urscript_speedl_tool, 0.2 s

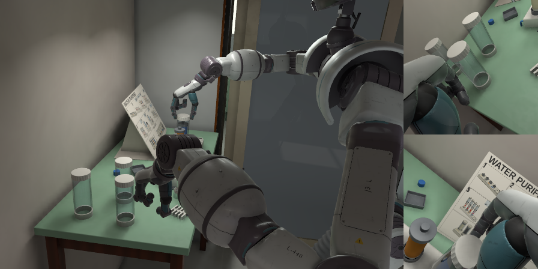R -58 459 1491, 1 100 -1, -100 1 -3, 32, tips 20 22 153, 21 94 155, 9 55 80. L -106 529 809, 0 100 0, 74 0 -67, 18, tips 24 -31 133, 25 -86 136, 9 -54 93. Base. Camera 663, 2 34 94, 100 -6 0

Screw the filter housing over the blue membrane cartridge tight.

speedl(in_tool([0.002, 0.002, 0.001, -0.01, 0.00, 1.41]), a=5) # right
rq_move(219) # right
set_thumb([0.000, 0.000, 0.000]) # right
set_index([0.000, 0.000, 0.000]) # right
set_middle([0.000, 0.000, 0.000]) # right
speedl(in_tool([0.000, 0.000, 0.000, 0.00, 0.00, 0.00]), a=5) # left
rq_move(216) # left
set_thumb([0.000, 0.000, 0.000]) # left
set_index([0.000, 0.000, 0.000]) # left
set_middle([0.000, 0.000, 0.000]) # left
set_base([0.000, 0.000, 0.00])
